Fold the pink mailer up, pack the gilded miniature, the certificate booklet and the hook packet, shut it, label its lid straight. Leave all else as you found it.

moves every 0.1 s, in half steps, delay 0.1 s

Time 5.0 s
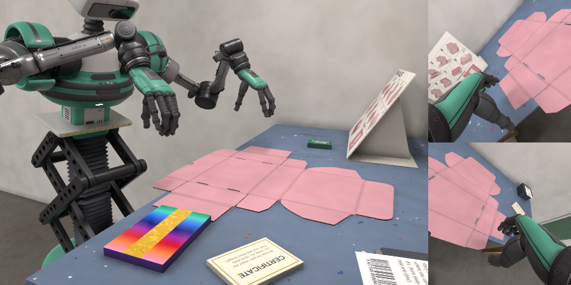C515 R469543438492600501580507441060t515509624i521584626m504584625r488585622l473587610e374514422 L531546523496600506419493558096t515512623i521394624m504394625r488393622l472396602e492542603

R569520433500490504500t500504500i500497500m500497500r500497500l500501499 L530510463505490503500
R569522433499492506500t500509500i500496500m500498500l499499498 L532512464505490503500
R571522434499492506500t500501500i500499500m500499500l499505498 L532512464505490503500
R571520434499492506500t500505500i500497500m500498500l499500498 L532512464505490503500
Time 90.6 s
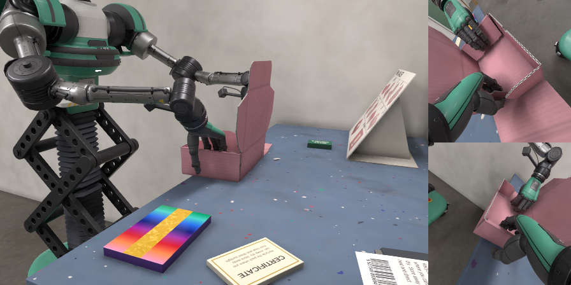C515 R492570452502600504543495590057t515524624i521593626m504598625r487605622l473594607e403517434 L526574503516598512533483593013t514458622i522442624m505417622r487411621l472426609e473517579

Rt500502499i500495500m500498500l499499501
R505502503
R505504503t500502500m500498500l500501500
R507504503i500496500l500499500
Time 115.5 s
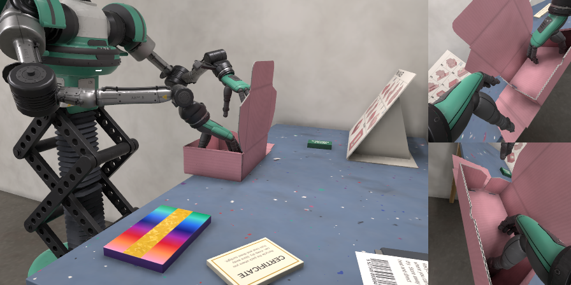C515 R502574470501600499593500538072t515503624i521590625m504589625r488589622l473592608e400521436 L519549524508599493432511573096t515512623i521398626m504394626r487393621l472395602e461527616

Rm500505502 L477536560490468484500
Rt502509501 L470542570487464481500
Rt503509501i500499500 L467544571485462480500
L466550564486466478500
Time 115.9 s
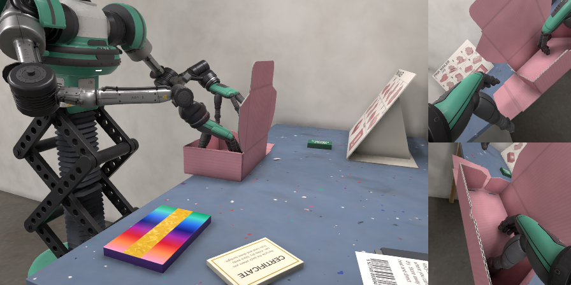C515 R502574470501600499593500538071t515503624i521590625m504589625r488589622l473592608e400521436 L513556537524596487419527553096t515512623i521398626m504394626r487393621l472395602e447529629

L466556555486474474500
Rt503510501 L468566540484484468500
L468572527485492466500
L470572517488496470500
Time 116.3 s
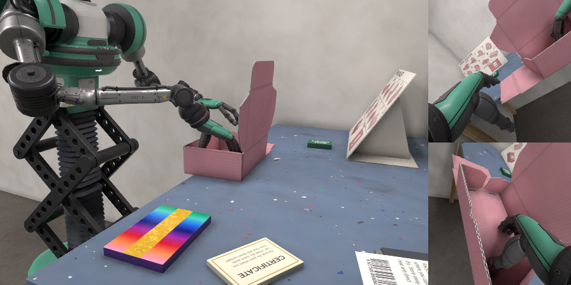C515 R502574470501600499593500538071t515503624i521589625m504589625r488589622l473592608e400521436 L506567548545587481420549535096t515512623i521398626m504394626r487393621l472395602e423533637

L477566511489498473500e369536436
Rt503510501 L482560509491500476500e375534413
Rm500505501 L487554505495500482500e403526410
L492548503498500490500e449514443
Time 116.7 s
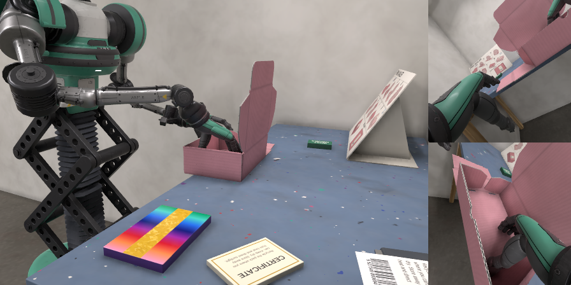C515 R502574470501600499593500538071t515503624i521589625m504589625r488589622l473592608e400521436 L502578550560576475430565530096t515512623i521398626m504394625r487393621l472395602e395540626

Rt503511500 L498540499497500492500e498504490
L500538500495500491500e536496532
L505544498496500489500
L513552495494500489500
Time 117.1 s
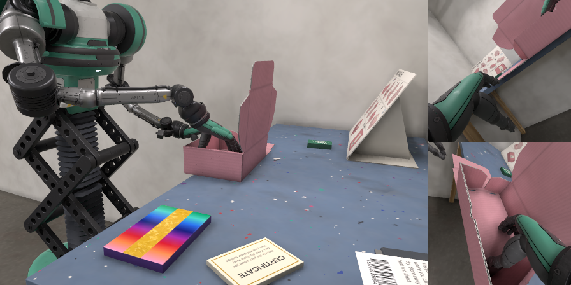C515 R502574470501600499593500538071t515504624i521589625m504590625r488589622l473592608e400521436 L500586551566570473436571528096t515512623i521398626m504394626r487393621l472395602e392542622

L522544490496500489500
Rm499504502 L530530488497500492500
L533512487498500495500
Ri500501500 L533496487
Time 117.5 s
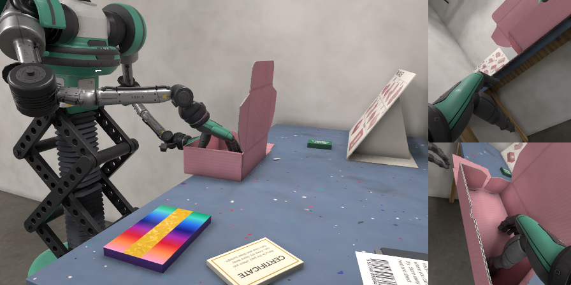C515 R502574470501600499593500538071t515504624i521589625m504590625r488589622l473592608e400521436 L504595549572563471442578525096t515512623i521398626m504394626r487393621l472395602e405543624

L523478489500500500500
L513464491
Rt503512501 L506456492497500501500
L502454490496500505500e470500493
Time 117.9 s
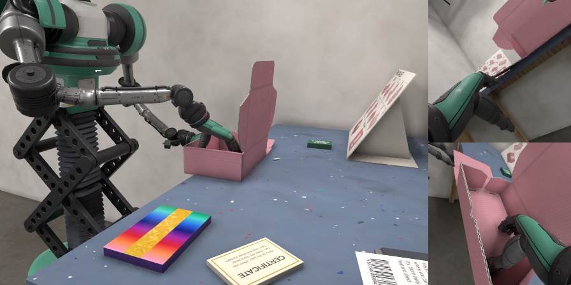C515 R502574470501600499593499538071t515504624i521590625m504590625r488589622l473592608e400521436 L508589547573562470443578525096t515512623i521398626m504395626r487393621l472395602e407544623

R496536498 L500454487494500508500e462502482
L497456483491500509500m500498499e455506473
Ri500499500m499504501 L497458479490500511500m500497499
L496458476491502514500e447508444
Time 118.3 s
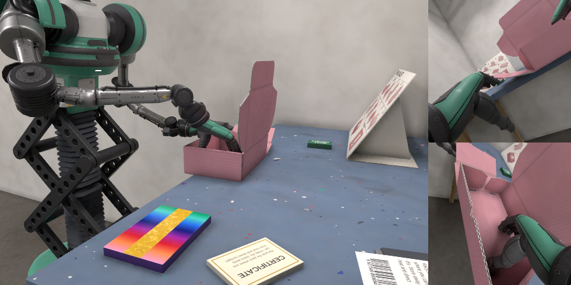C515 R502574470501600499593500538071t515504625i521590625m504590626r488589622l473592608e400521436 L506579544569564467439576520096t515512623i521398626m504396626r487393621l472395602e399544619

L497458474491502514500m500496499e468504465
L495462473490502511500i500494498
L494466471491502514500i501492497m499500500
Rt503512500 L495466469492502518500i501491497m500501500
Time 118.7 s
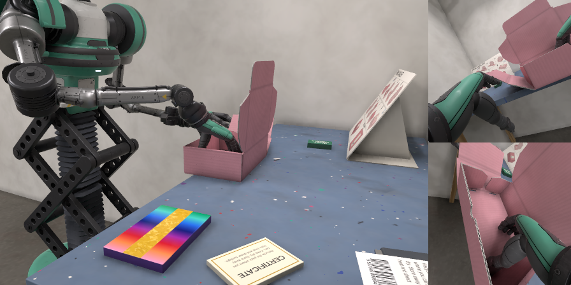C515 R502574470501600499593500538070t515504625i521589625m504590625r488589622l473592608e400521436 L504571540564567462433572516096t515512623i520400626m504392625r487393621l472395602e393545613

Rm500503501 L494468466492504521500
L495470464494504522500i501493497
L505474465497506521500
L519478469503506521500
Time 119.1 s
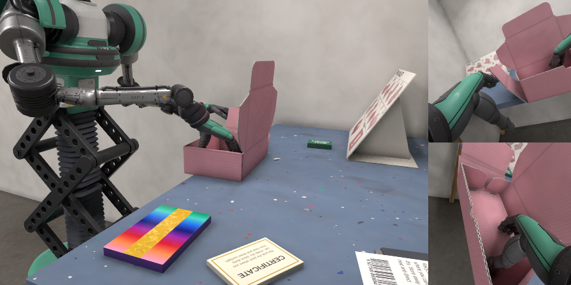C515 R502574470501600499593500538070t515504624i521589625m504590625r488589622l473592608e400521436 L502563532552574457423562514096t515512623i521393624m504393625r487393621l472395602e405544623

L532484473509506519500
Rt502511500 L541486477513506519500i502496499
Ri500501500m500502502 L539492483513506515500
L530494488511504510500
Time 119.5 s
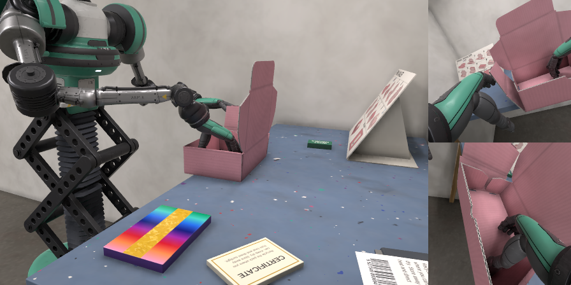C515 R502574470501600499593500538070t515504624i521589625m504590625r488589622l473592608e400521436 L508560527539583460416550521096t515512623i521392623m504393625r487393621l472395602e423542625

L519498493506502505500i500499500
Rt502512500 Li500501500
L505504498501500503500i500502501
Li500502501
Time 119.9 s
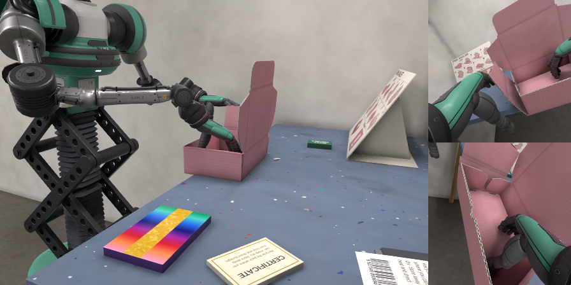C515 R502574470501600499593499538071t515504624i521590625m504590625r488589622l473592608e400521436 L510559527536585463415547524096t515512623i522391623m504393625r487393621l472395602e430541624

hold
hold
Rt502513501m499502501 Li499500500
hold
L506504496i499501500
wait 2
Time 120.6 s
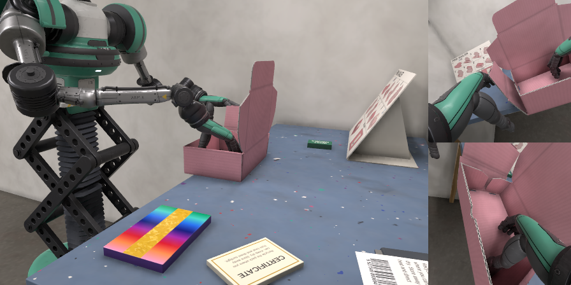C515 R502574470501600499593500538071t515504624i521590625m504590625r488589622l473592608e400521436 L510559527536586463414546524096t515512623i521394624m504393625r487393621l472395602e431541624

Rm500501501
Li501499500
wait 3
Ri500499500 L502504492503498499500i500501500
Rt502513500m500501502 L500502487504494495500
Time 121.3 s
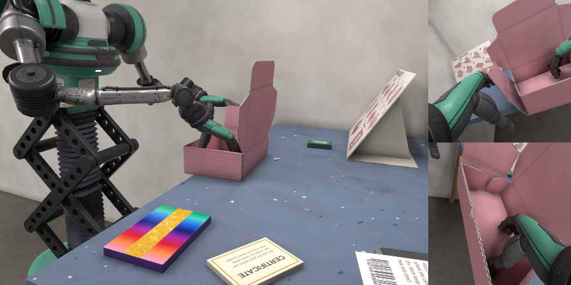C515 R502574470501600499593500538071t515504624i521590625m504590625r488589622l473592608e400521436 L510559526536586463414546524096t515512623i521393624m504393625r487393621l472395602e431541624

L495502478508488493500i500501500
L492500470511484492500
L490498464511482490500
Rt502514500 L491498463514482489500
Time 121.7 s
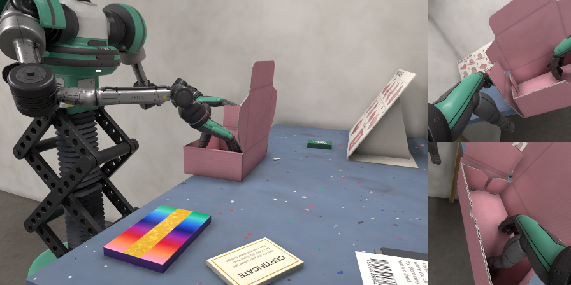C515 R502574470501600499593500538070t515504624i521589625m504590625r488589622l473592608e400521436 L508559522544585471415550518096t515512623i521395624m504393625r487393621l472395602e428545616

L496498461515484492500
L503494461514488493500e509510442
Rm500500501 L506492463514500493500
L509494467513514495500i500502500
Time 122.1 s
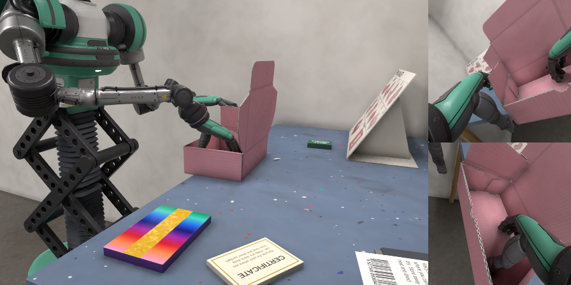C515 R502574470501600499593499538070t515504624i521589625m504590625r488589622l473592608e400521436 L507557516551584483417553515096t515512623i521395624m504393625r487393621l472395602e426549603

L513496468512532503500i501503501
L513500468512544512500i501503501
L514506471515548525500i502505502
L514516471520544533500i503504501e583462510
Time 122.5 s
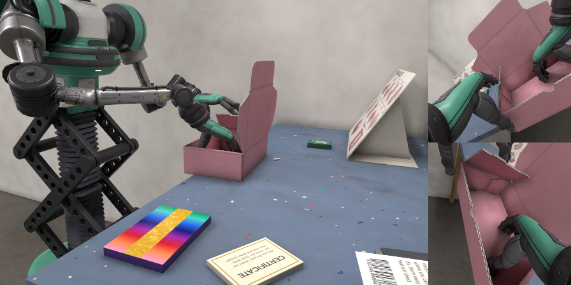C515 R502574470501600499593500538070t515504624i521589625m504590625r488589622l473592608e400521436 L508556509544588481422548539096t515512623i519398625m504393625r487393621l472395602e434547603

L514520475526530539500i503504501e581464483
L513524482531514537500i503503501
L510520487527502528500
L509516491521496516500i501503501
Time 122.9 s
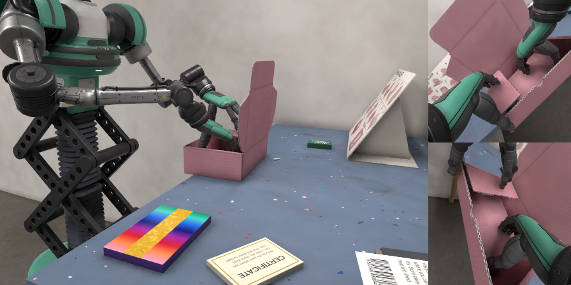C515 R502574470501600499593500538070t515504624i521589625m504590625r488589622l473592608e400521436 L509560505518598493422519560096t515512623i522402626m504393625r487393621l472395602e450540600

Rm500499501 L506510496512496508500
Li499496499m500501501
Li499492498
Ri500501500 Li499491498
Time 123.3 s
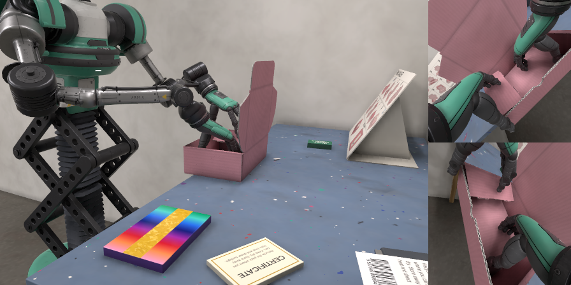C515 R502574470501600499593500538070t515504624i521589625m504590625r488589622l473592608e400521436 L509561505514599500420511559096t515512623i522402626m504392625r487393621l472395602e453539595

Lm500502501
L505506498501500503500
Lm500502501
Lm500503501
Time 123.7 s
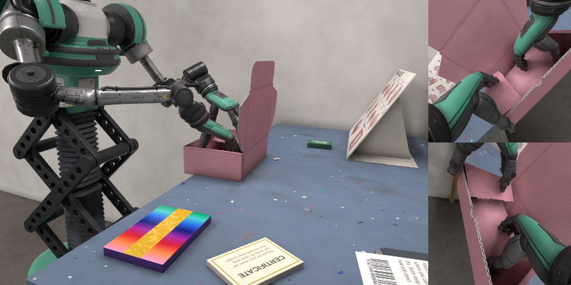C515 R502574470501600499593500538071t515504624i521589625m504590625r488589622l473592608e400521436 L509561505513599500420510559096t515512623i521395624m504393625r487393621l472395602e453539595

Rm500498501
Lt500493501i500505501m500505500r500503500l500502501
Rt502514501m500498502 L505510503496504500500t500487501i500511501m500509500r500509500l501506503
L503512508492512498500t500484501i500514501m500513500r500512500l501508504
